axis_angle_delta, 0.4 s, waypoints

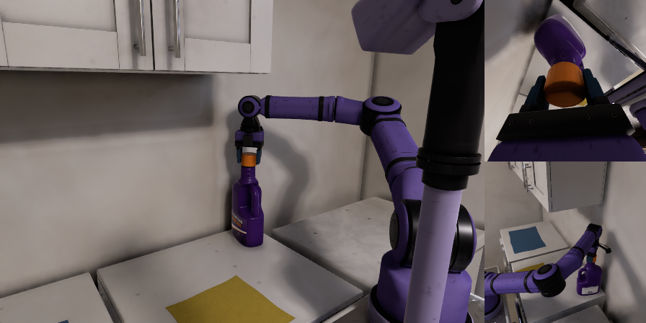R 890 -131 306, 1 1 -100, -74 -67 -1, 56. Camera -30 569 584, 79 -57 -24, -59 -81 1

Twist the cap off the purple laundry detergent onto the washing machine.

position: 0.0 0.0 1.0; rotation: -0.99 0.10 -0.01 0.1; gripper: 4.6
